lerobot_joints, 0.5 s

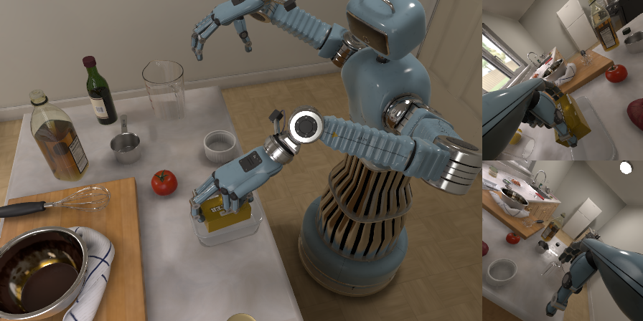R joints 120 56 -40 101 72 -114 62, 560 -71 243, -1 -1 -100, 100 0 -1, 108, tips 16 23 126, 25 155 127, 7 155 127, -11 156 122, -28 156 103. L joints -44 127 78 92 83 -62 45, 647 332 117, 1 1 -100, -99 -17 -1, 97, tips 16 -35 129, 26 -148 128, 7 -148 128, -9 -64 58, -22 -63 51. Torso joints 207. Camera 737 826 778, -17 -67 -72, -97 24 0
{"right_j1.pos": 119.9, "right_j2.pos": 55.6, "right_j3.pos": -39.7, "right_j4.pos": 101.2, "right_j5.pos": 71.7, "right_j6.pos": -113.8, "right_j7.pos": 62.3, "right_grip.pos": 100, "right_thumb_x.pos": 16.1, "right_thumb_y.pos": 22.8, "right_thumb_z.pos": 126.3, "right_index_x.pos": 24.9, "right_index_y.pos": 155.2, "right_index_z.pos": 127.3, "right_middle_x.pos": 6.5, "right_middle_y.pos": 155.1, "right_middle_z.pos": 127.3, "right_ring_x.pos": -11.4, "right_ring_y.pos": 155.8, "right_ring_z.pos": 122.5, "right_little_x.pos": -28.0, "right_little_y.pos": 155.9, "right_little_z.pos": 103.0, "left_j1.pos": -44.1, "left_j2.pos": 126.6, "left_j3.pos": 78.2, "left_j4.pos": 91.7, "left_j5.pos": 83.2, "left_j6.pos": -62.3, "left_j7.pos": 44.8, "left_grip.pos": 89, "left_thumb_x.pos": 16.0, "left_thumb_y.pos": -35.3, "left_thumb_z.pos": 129.3, "left_index_x.pos": 25.6, "left_index_y.pos": -148.4, "left_index_z.pos": 127.9, "left_middle_x.pos": 6.7, "left_middle_y.pos": -148.4, "left_middle_z.pos": 128.0, "left_ring_x.pos": -9.4, "left_ring_y.pos": -63.7, "left_ring_z.pos": 58.0, "left_little_x.pos": -21.6, "left_little_y.pos": -62.9, "left_little_z.pos": 51.0, "t1.pos": 206.9}

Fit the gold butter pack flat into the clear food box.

{"right_j1.pos": 119.9, "right_j2.pos": 55.6, "right_j3.pos": -39.7, "right_j4.pos": 101.3, "right_j5.pos": 71.7, "right_j6.pos": -113.8, "right_j7.pos": 62.4, "right_grip.pos": 100, "right_thumb_x.pos": 16.1, "right_thumb_y.pos": 22.8, "right_thumb_z.pos": 126.3, "right_index_x.pos": 24.9, "right_index_y.pos": 155.3, "right_index_z.pos": 127.3, "right_middle_x.pos": 6.6, "right_middle_y.pos": 155.1, "right_middle_z.pos": 127.3, "right_ring_x.pos": -11.4, "right_ring_y.pos": 155.8, "right_ring_z.pos": 122.5, "right_little_x.pos": -28.0, "right_little_y.pos": 155.9, "right_little_z.pos": 103.0, "left_j1.pos": -44.2, "left_j2.pos": 125.3, "left_j3.pos": 78.7, "left_j4.pos": 93.3, "left_j5.pos": 86.3, "left_j6.pos": -60.4, "left_j7.pos": 40.7, "left_grip.pos": 76, "left_thumb_x.pos": 16.4, "left_thumb_y.pos": -42.0, "left_thumb_z.pos": 129.8, "left_index_x.pos": 24.7, "left_index_y.pos": -142.8, "left_index_z.pos": 129.5, "left_middle_x.pos": 6.7, "left_middle_y.pos": -143.4, "left_middle_z.pos": 128.4, "left_ring_x.pos": -9.9, "left_ring_y.pos": -63.6, "left_ring_z.pos": 58.4, "left_little_x.pos": -20.9, "left_little_y.pos": -62.8, "left_little_z.pos": 50.7, "t1.pos": 207.0}
